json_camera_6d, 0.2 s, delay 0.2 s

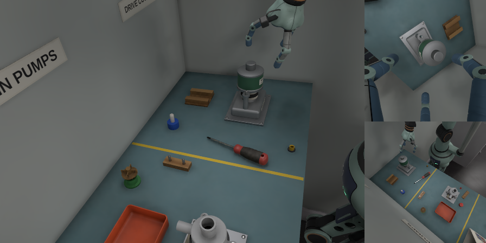R 254 -209 795, -12 61 79, -13 -79 59, 108, tips 0 -62 146, 54 31 147, -54 31 147. Base. Camera 1473, -11 -78 -62
{"arm": {"position": [0.254, -0.209, 0.795], "rotation": [-0.985, 0.031, -0.171, -0.128, -0.795, 0.594], "gripper": 0.108, "thumb": [0.000, -0.062, 0.146], "index": [0.054, 0.031, 0.147], "middle": [-0.054, 0.031, 0.147]}, "base": [0.000, 0.000, 0.000]}

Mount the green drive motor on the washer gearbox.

{"arm": {"position": [0.256, -0.207, 0.793], "rotation": [-0.985, 0.032, -0.171, -0.129, -0.794, 0.594], "gripper": 0.109, "thumb": [0.000, -0.062, 0.146], "index": [0.054, 0.031, 0.147], "middle": [-0.054, 0.031, 0.147]}, "base": [0.000, 0.000, 0.000]}
